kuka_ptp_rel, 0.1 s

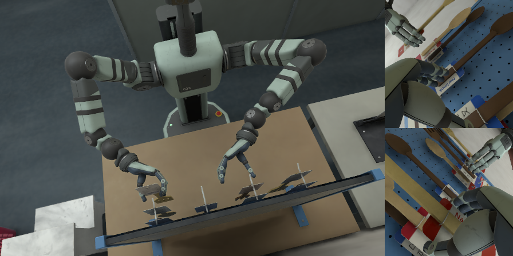R joints 163 27 -14 111 -52 3 -135, 579 -225 314, 99 3 -13, -4 100 -1, 45, tips 13 9 104, 17 69 105, 3 63 104, -10 66 102. L joints 133 41 57 116 4 22 -142, 584 40 302, 99 -6 -14, 6 100 0, 81, tips 13 11 103, 18 -89 104, 3 -90 105, -11 -90 102. Torso joints 620. Base. Camera 722 -81 1044, -42 3 -91, 22 97 -7

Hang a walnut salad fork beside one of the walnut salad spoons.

R: GRIP(29.6)
L: PTP_REL {A1 -0.52, A2 0.37, A3 -0.50, A4 -1.50, A5 -0.88, A6 -1.56, A7 -0.93}
L: GRIP(80.3)
